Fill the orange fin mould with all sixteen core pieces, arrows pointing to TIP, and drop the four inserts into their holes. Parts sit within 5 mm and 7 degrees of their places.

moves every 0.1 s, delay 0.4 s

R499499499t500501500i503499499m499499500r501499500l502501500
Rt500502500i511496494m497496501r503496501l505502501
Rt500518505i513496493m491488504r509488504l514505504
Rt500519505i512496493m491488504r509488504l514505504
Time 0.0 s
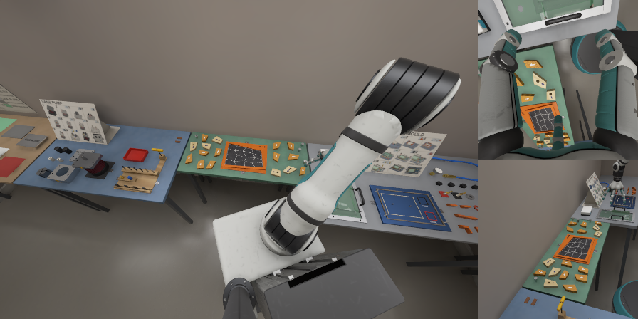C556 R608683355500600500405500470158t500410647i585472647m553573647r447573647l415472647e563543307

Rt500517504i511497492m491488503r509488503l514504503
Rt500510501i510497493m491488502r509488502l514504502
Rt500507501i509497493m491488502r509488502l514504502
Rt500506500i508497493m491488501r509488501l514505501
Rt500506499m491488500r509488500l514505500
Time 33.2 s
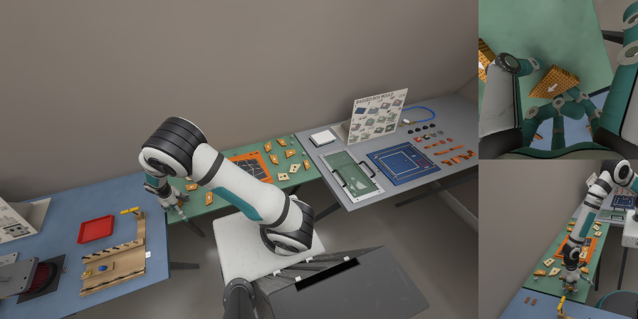C556 R411713319500600500408500461049t500451646i611464630m514520647r486520647l520507593e465566299

Rt500506499m501500499r499499500
Rt500508498m501499498
Rt500509498r499497500
Rt500508497m501497498r499496499
Rm501494498r500494498
Rt500506497m501492499r500492497
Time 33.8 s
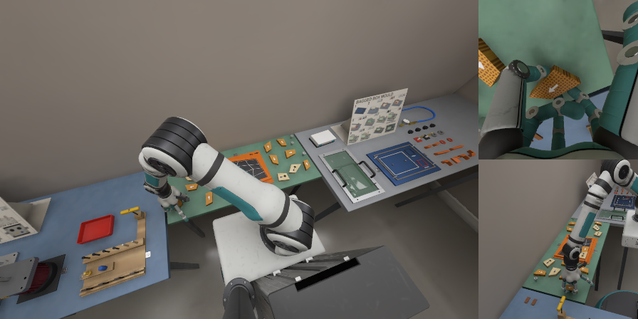C556 R411713319500600500408500461040t500466647i611464630m514521647r486521647l520507593e465566299

hold
R501498500
R501493500
R502485500500501500500
R509476502500505500500
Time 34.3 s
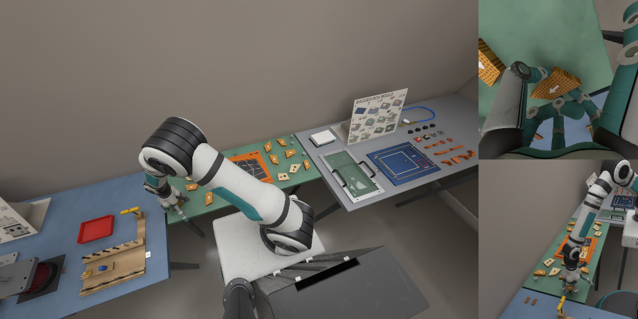C556 R411713319500600500408500461040t500468647i611464630m515521646r486521647l520507593e465566299

R518471506500509500500
R533477511500516500500
R545487516500523500500
R553495520500528500500
R557498521500529500500
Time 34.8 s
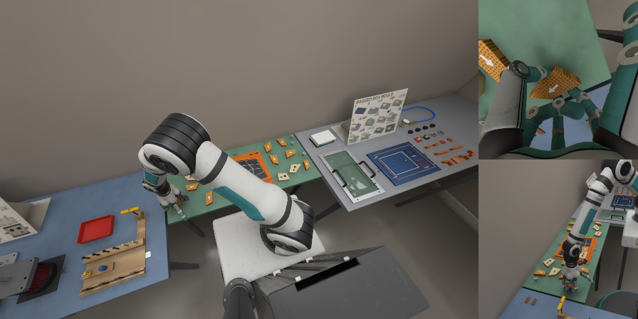C556 R413707320500600500407500464039t500467647i611464630m515520647r485520646l520507593e469561298

R559499521500530500500
R559499521500530499500
R559499521500530499500
R558499521501530499500
R558499521501530499500
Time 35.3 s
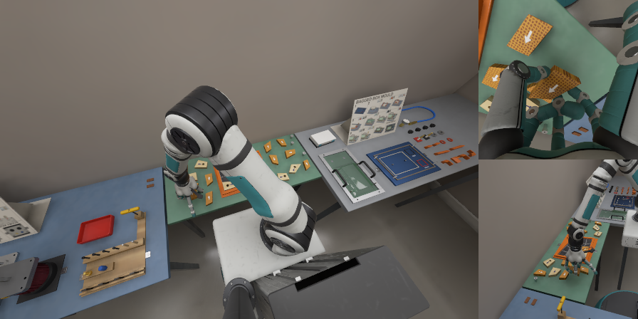C556 R436701329500600500400500507039t500467647i611464630m515520647r485520646l520507593e482550302

R558500521501530499500
R559499521500530500500
R559499521500530500500
R558500522501529499500
R556502521501528499500
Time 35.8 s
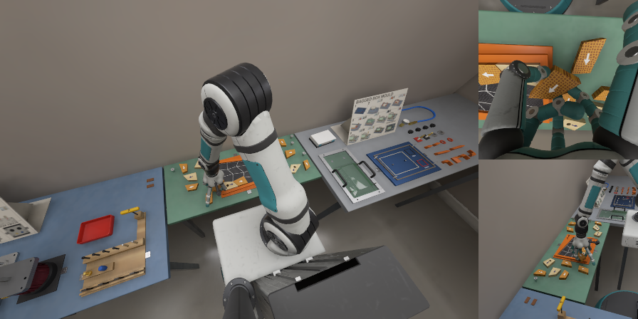C556 R468701341500600500420500560039t500467647i611464630m515520647r485520646l520507593e497545310

R549503518500525499500
R540505514500520499500
R527506510501514499500
R516506506501508499500
R507504503
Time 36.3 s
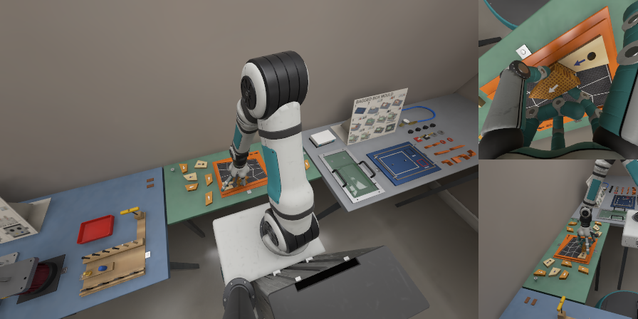C556 R499701352500600500465500594039t500467647i611464630m515520647r485520646l520507593e513544318

R503501500500501500500
R501499499
hold
hold
hold
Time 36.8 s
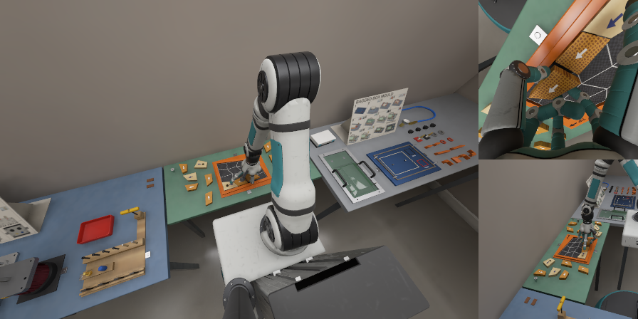C556 R512704357500600500488500599039t500467647i611464630m515520647r485520646l520507593e520546323

hold
R500500499
hold
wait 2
R502503501500500501500
R502506501500501502500
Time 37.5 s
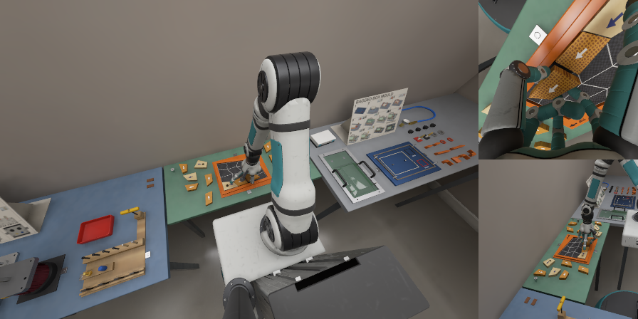C556 R512704357500600500488500599039t500467647i611464630m515520647r485520646l520507593e520546323

R501508501
R501508500
R500507499497500500500
R499505499494500500500
R499505501494500499500
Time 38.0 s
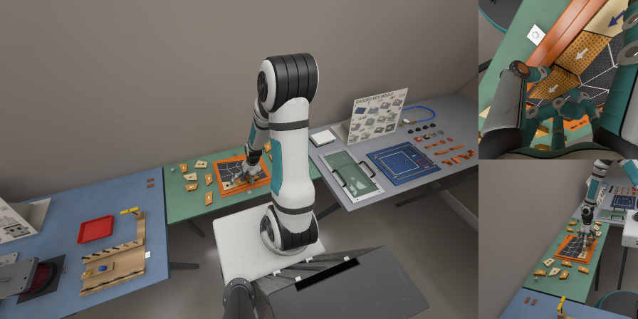C556 R512707358499600500489500599039t500467647i611464630m515520647r485520646l520507593e520548326

R501504501494500499500
R501502501496500500500
hold
hold
hold
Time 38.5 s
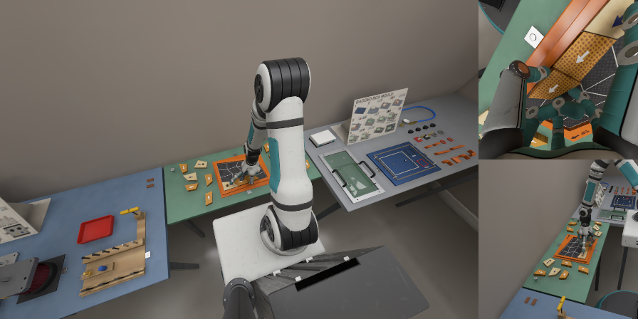C556 R511710358500600492489508599039t500467647i611464630m515520647r485520646l520507593e519551330

Rt500486500m499500500r500500501
Rt500487499r501500501
R501499499t500488499r501501501
Rt500494500
Rt500500501r500500499
hold
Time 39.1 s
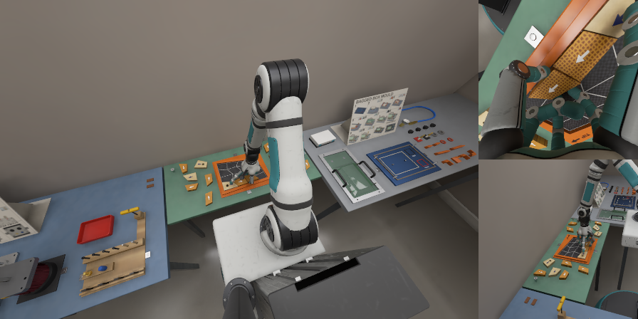C556 R511711358500599490489510599040t500464647i611464630m515519647r485519646l520507593e519552331

Rt500503500m501500500
hold
hold
R501491499
R500482499500499500500
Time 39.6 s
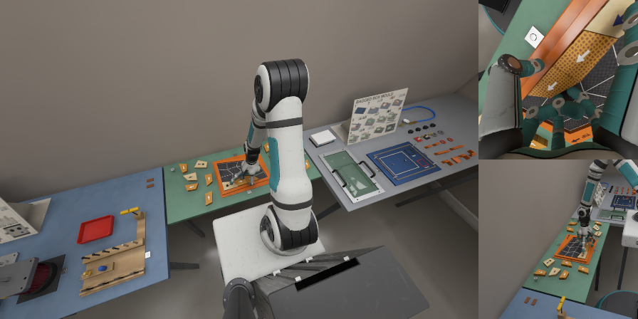C556 R512711358500599490489510599047t500454647i611464630m514520647r486520646l520507593e519552331

R494480499500495500500
R487484499501489501500
R475489499501479502500
R464494498501470503500
R457497498502465503500
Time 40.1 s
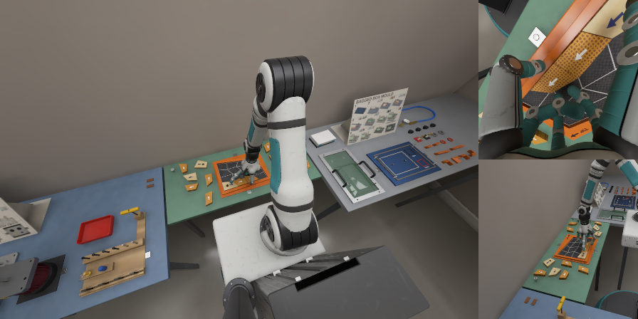C556 R511706358500599490488510599046t500455647i611464630m515520647r486520646l520507593e520550328

R454498498503463503500
R453499497502462503500
R454499497502461503500
R454499497502461503500
R454499498502462503500
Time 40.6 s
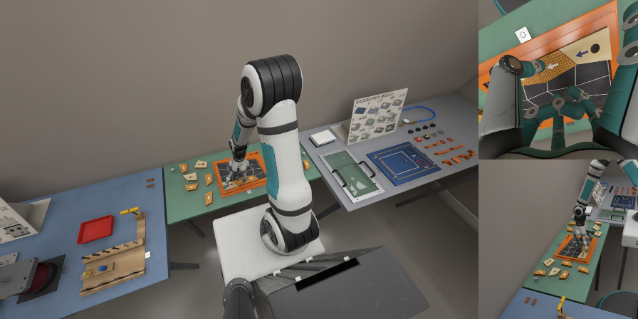C556 R493702357501600493441506581047t500455647i611464630m515520647r486520646l520507593e512547322

R454500498502462502500
R456502497502463501500
R462503498502468501500
R470505498502474501500
R480507499501482501500
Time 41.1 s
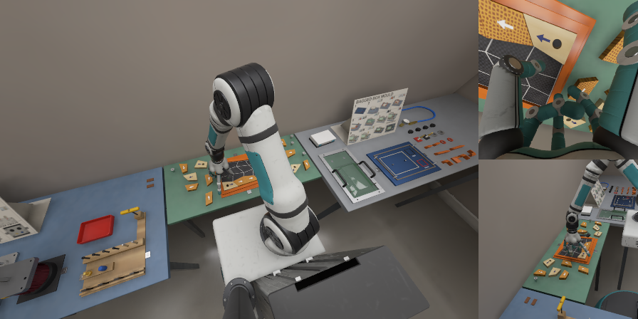C556 R467702357500600497402501520047t500455647i611464630m515520647r486520646l520507593e499550319

R488507499500490501500
R495504499500495501500
hold
hold
hold
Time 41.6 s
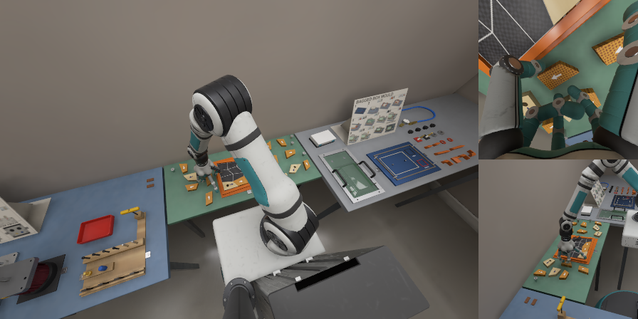C556 R450705356501600500404501471047t500455647i611464630m515520647r486520646l520507593e488555318

hold
R501507500
R501514500
R502515500500501500500
R503512500
R503507500
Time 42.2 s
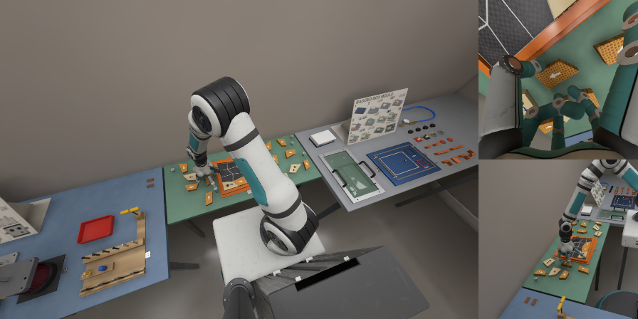C556 R449706356500600500405500469047t500455647i611464630m515520647r486520646l520507593e487556318

hold
hold
hold
Rt500513500
hold
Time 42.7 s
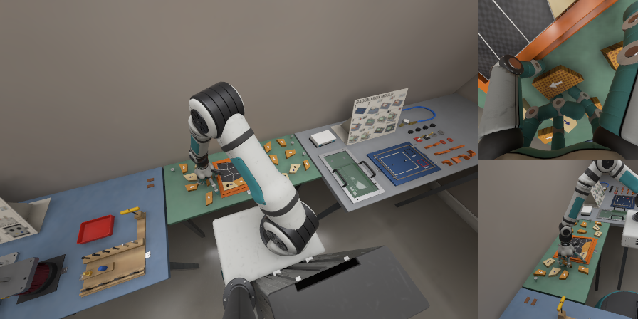C556 R450713356500600500405500470047t500455647i611464630m515520647r486520646l520507593e484561321

Rt500512500
Rt500505500
Rt500506500m499500500
Rt500508499m499499500r499499501
Rt500509498r499498501
Rt500508497m499496499r499496500
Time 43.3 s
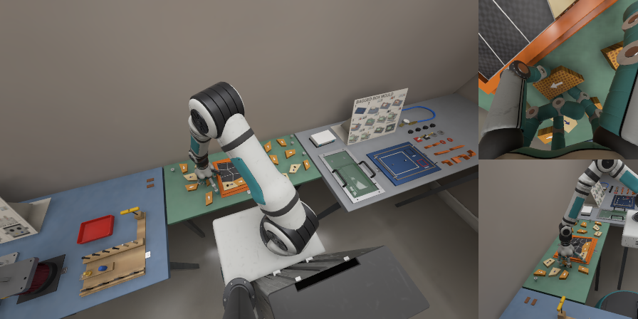C556 R450713356500600500405500470039t500467647i611464630m515520647r486520646l520507593e484561321

Rt500507495m500494497r500494498
Rt500506495m500491497r500492497
hold
hold
R501493499
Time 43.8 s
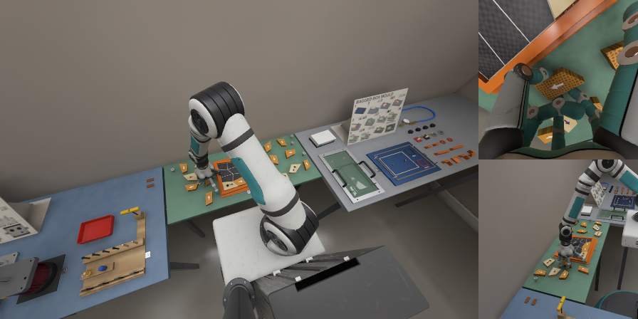C556 R450712356500600500405500470039t500470647i611464630m514522647r485522648l520507593e484560321

R503485499
R509476500500504500500
R519472501500509500500
R534477503500517500500
R547487504500524500500
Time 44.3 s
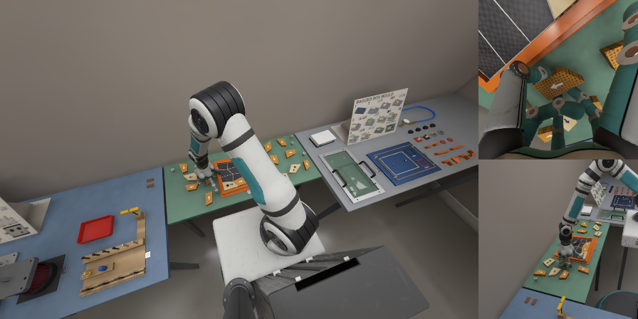C556 R450711356500600500405500470038t500469646i611464630m514520647r485520647l520507593e485560321

R555495504500528500500
R560498504501530500500
R561499505501531500500
R561499505500531500500
R561499504500530500500
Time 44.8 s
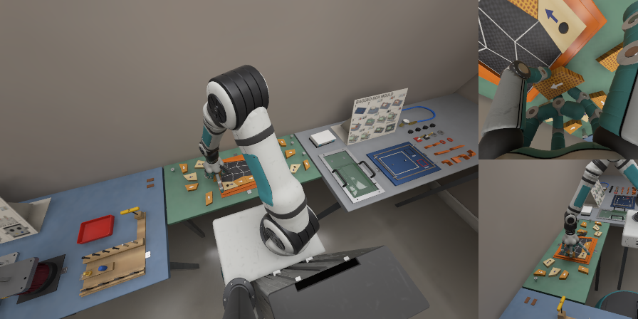C556 R466701358500600500400500499038t500469646i611464630m514520647r485520647l520507593e496550317

R561500504500530500500
R560501505500531499500
R558501505500530499500
R551503503500526500500
R541505502500521500500
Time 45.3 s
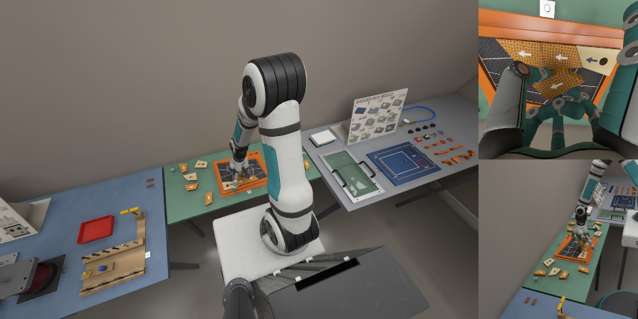C556 R502701361499600501419499559038t500468646i611464630m514520647r485520647l520507593e516545321

R528506502500514499500
R517506502501508499500
R508504500
hold
hold
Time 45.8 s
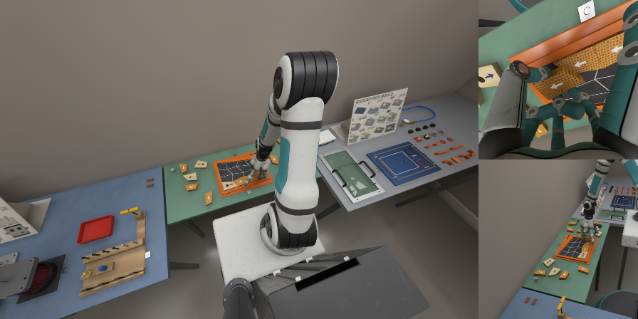C556 R526703362499600501453499588038t500468646i611464630m514520647r485520647l520507593e529546324

hold
R500503500
R500506501
R500508501
R500509499
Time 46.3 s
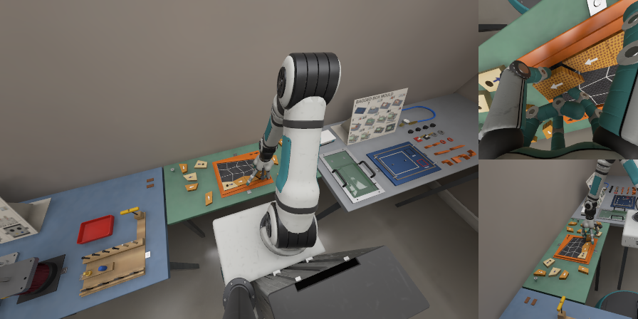C556 R528704363499600501455498589038t500468646i611464630m514520647r485520647l520507593e530546325

R500507499498500499500
R500505500495500498500
R500505501494500497500
R500504501495500497500
R500502500497500498500
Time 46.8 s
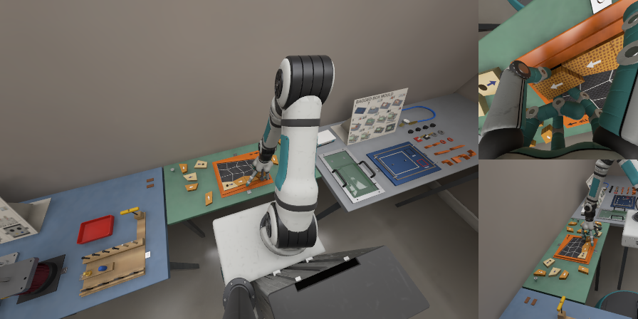C556 R528708363500600501455499589038t500468646i611464630m514520647r485520647l520507593e530549329

hold
hold
Rt500489500m501500500r501500500
Rt500486500
Rt500486500m500501500r502501499
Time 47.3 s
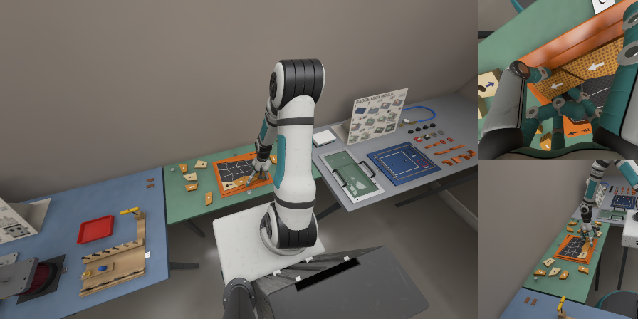C556 R528710363504600493455509589038t500468646i611464630m514520647r485520647l520507593e528552332

Rt500485500r501500500
Rt500492500r499500500
Rt500497501r499500500
hold
hold
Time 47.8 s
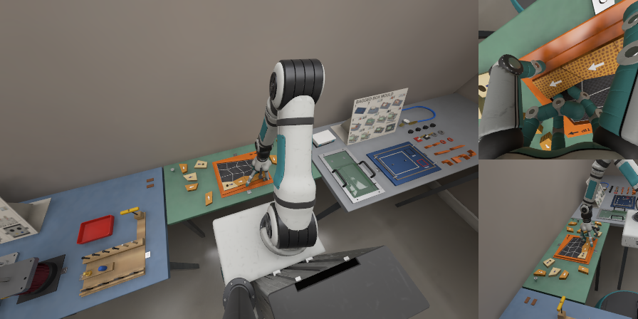C556 R528710363504600493455508589047t500454646i611464630m515520647r487520646l520507593e528552333

hold
R500491499
R499482499500499500500
R494480500500494501500
R486484502499488501500
R472489504499477502500
R460494506500466503500
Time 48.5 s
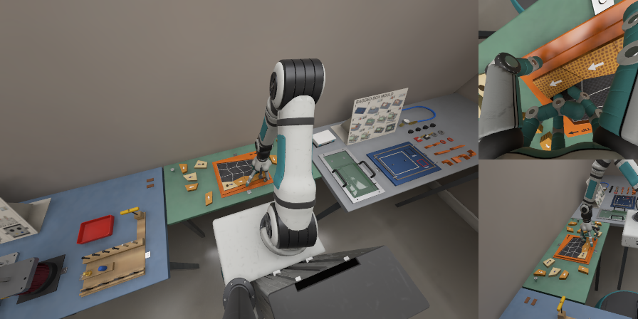C556 R528708363504600493455508589051t500449647i611464630m514520647r486520646l520507593e528550329

R453497507500460504500
R450499507500457504500
R449499507500456503500
R449499507500456503500
R449499507500457504500
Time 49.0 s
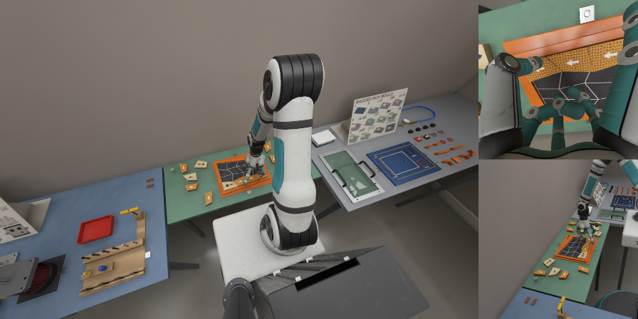C556 R516702365504600493427507568051t500449647i611464630m514520647r486520646l520507593e522548326

R450499507500457504500
R450499508500456503500
R449499508501456503500
R449499508501456503500
R450499507501456502500
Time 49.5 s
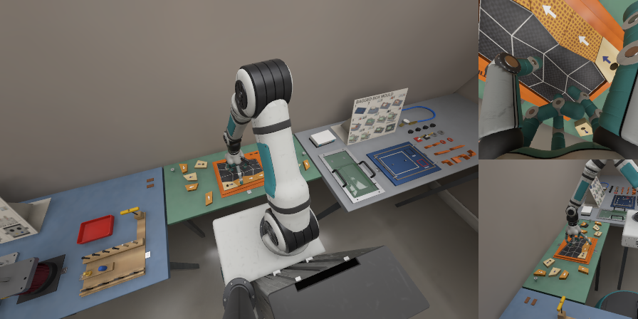C556 R488702370503600496400503493051t500449647i611464630m514520647r486520646l520507593e508551326

R450500507501456502500
R452501507501458502500
R458503507501464502500
R466505505501470502500
R478507503501479501500
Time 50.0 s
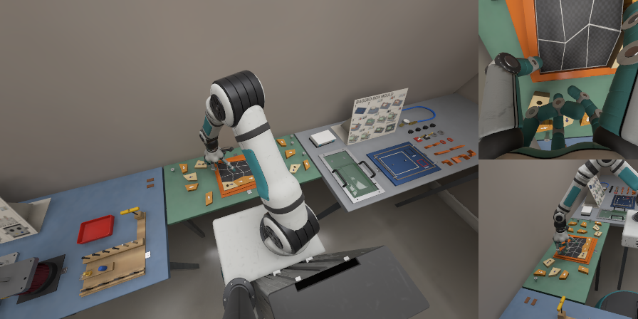C556 R457702375502600498446500416051t500449647i611464630m514520647r486520646l520507593e492559326

R488507501500488501500
R496504500500495501500
hold
R501499500
hold
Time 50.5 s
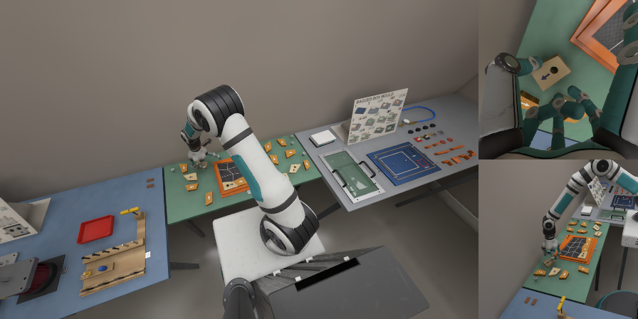C556 R438704378501600500497500400051t500449647i611464630m514520647r486520646l520507593e484566326

R501500499
R501506499
R501513499
R501515501
R501513502
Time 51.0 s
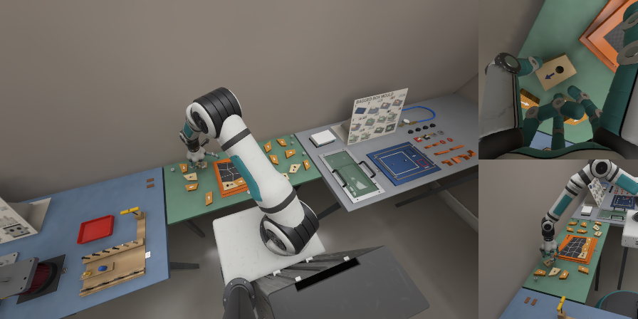C556 R437706378500600500501500400051t500449647i611464630m514520647r486520646l520507593e483567327

R502507501
hold
hold
hold
Rt500510500
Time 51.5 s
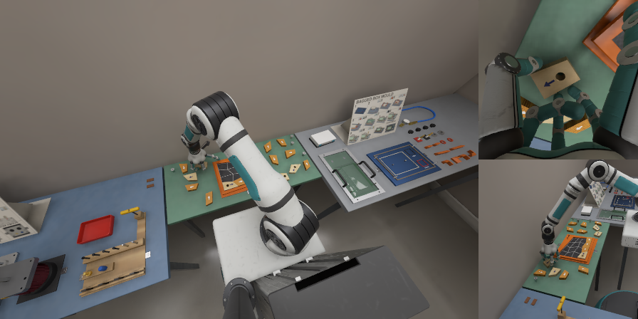C556 R437712378500600500501500400051t500449647i611464630m514520647r486520646l520507593e482572329

hold
hold
Rt500504500m500499500
Rt500505499
Rt500506499m500498500r500498501
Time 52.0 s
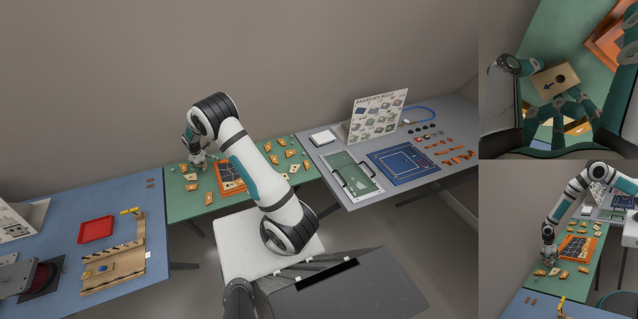C556 R437712378500600500501500400046t500456647i611464630m514520647r486520646l520507593e481572329

Rt500507498m500497500
Rt500507498m499496499r500496500
Rm499495499r500495499
Rt500506498m499494497r500494497
hold
hold
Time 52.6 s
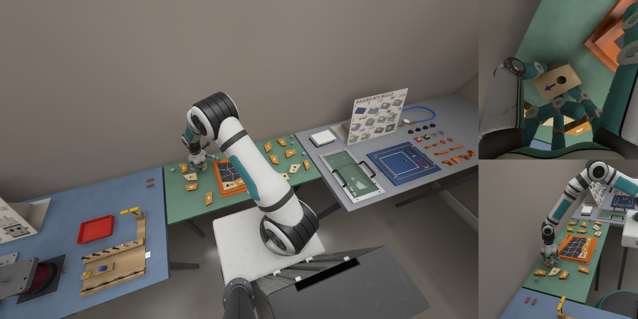C556 R437712379500600500501500400045t500459647i611464630m515521647r486521648l520507593e481572329

R501493499
R501485499500501500500
R503475498500506500500
R507471497500512500500
R513477494500522500500
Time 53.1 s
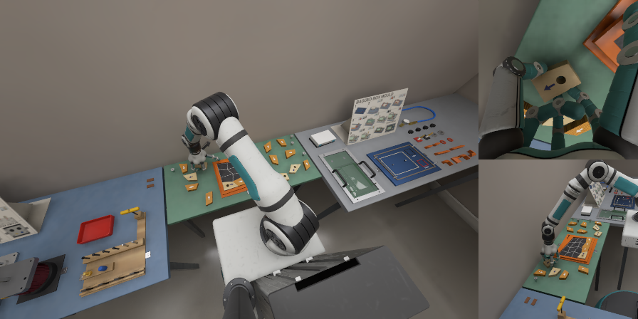C556 R437713378500600500501500400044t500459647i611464630m514520646r485520647l520507593e481572329

R518487492500531500500
R520494491500537500500
R521497490500540500500
R522499489500541500500
R522499490500541500500
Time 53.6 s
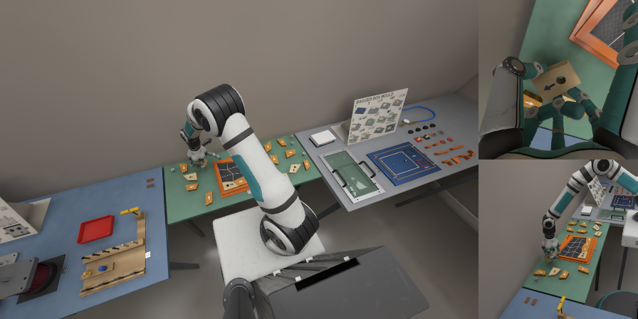C556 R440702377500600500482500402044t500459647i611464630m514520646r485520647l520507593e486563325

R522499490500541500500
R522499490500542500500
R522499490500542500500
R522499490500541500500
R522499490500541500500
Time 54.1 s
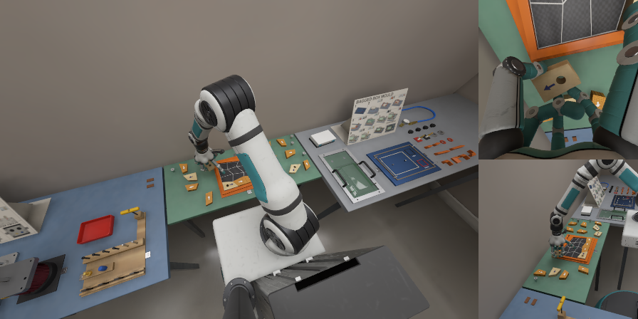C556 R452700372500600501415500447044t500459647i611464630m514520646r485520647l520507593e492556322

R522499489500541500500
R522499489500541500500
R522499490500541500500
R522500490500541501500
R521501490500540501500
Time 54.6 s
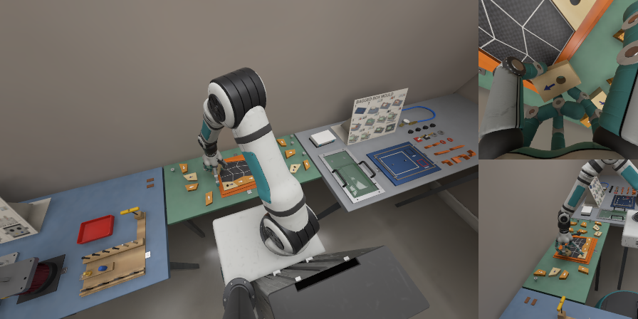C556 R462700367500600501401500515044t500459647i611464630m514520646r485520647l520507593e496553321

R518503491500535500500
R515505493500528500500
R510506495500519500500
R507506497500511500500
R504504498500505500500
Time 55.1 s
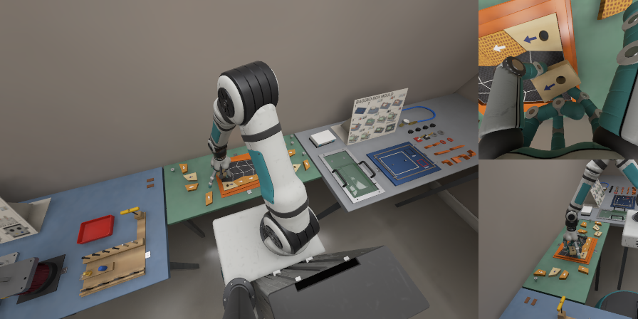C556 R473701361500600501440499580044t500459647i611464630m514520646r485520647l520507593e501549319

hold
hold
hold
R501502500
R501506501499500500500
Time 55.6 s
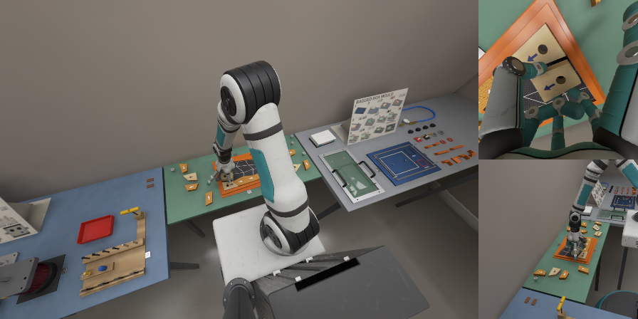C556 R478704359500600501469499595044t500459647i611464630m514520646r485520647l520507593e502550321

R501507501
R500506500499500500500
R500506501493500498500
R500506502487500496500
R500506504484500495500
R500505504485500495500
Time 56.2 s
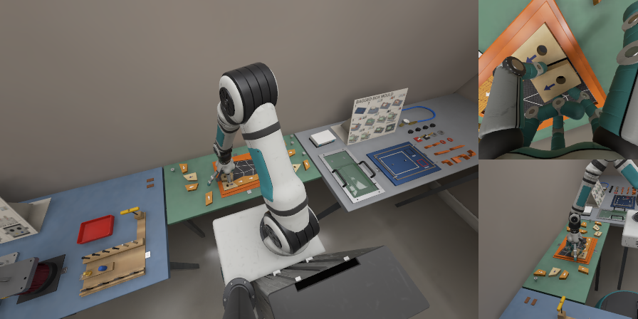C556 R478706360500600500468500595044t500459647i611464630m514520646r485520647l520507593e501551323

R500502502491500497500
R501500500497500499500
hold
hold
Rt500487500m500500501r501500500
